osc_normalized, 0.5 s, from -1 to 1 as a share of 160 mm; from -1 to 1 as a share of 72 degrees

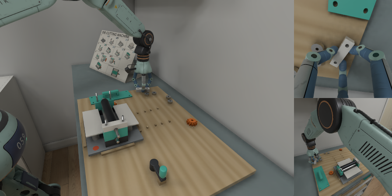R 607 185 880, 0 0 -100, 31 95 0, 28, tips 0 -20 150, 20 11 146, -20 11 146. Base. Camera 308 -504 1237, 37 79 -49, 91 -41 3

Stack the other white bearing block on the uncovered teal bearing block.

[-0.239, -0.162, 0.242, -0.006, 0.008, -0.374, 0.82, 0.000, 0.000, 0.000, 0.000, 0.000, 0.000, 0.000, 0.000, 0.000, 0.000, 0.000, 0.000]
